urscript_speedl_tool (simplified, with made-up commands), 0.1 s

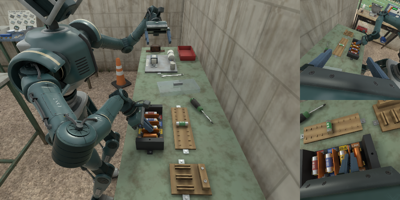R -12 563 529, 57 82 -2, -3 0 -100, 5. L 41 294 898, 11 50 -86, -99 -3 -14, 107. Camera 623, -1 61 80, 100 2 0

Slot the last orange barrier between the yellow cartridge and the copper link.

right: speedl(in_tool([0.060, 0.001, -0.088, 0.00, 0.00, 0.00]), a=5)
right: rq_move(226)
left: speedl(in_tool([-0.053, -0.048, 0.028, 0.44, -0.09, -0.39]), a=5)
left: rq_move(99)
